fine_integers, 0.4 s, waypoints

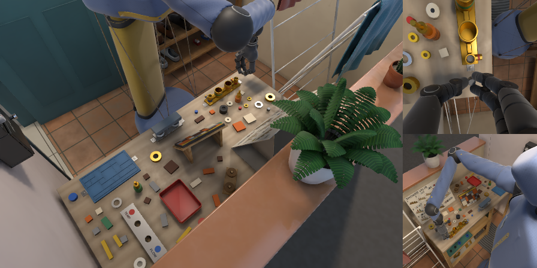R 572 -80 79, -4 3 -100, -81 59 5, 3, tips 0 -14 177, 15 13 178, -15 11 178. Base. Camera 721 -1112 1009, -19 51 -84, 93 36 1
57235,-7981,7870,14105,-27850,-709,323,0,-1372,17651,1517,1309,17817,-1517,1094,17792,0,0,0

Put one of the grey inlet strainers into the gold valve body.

54873,-11951,8834,16132,-26590,-714,0,0,-676,17353,1517,719,17618,-1517,597,17594,-2,-1,-3
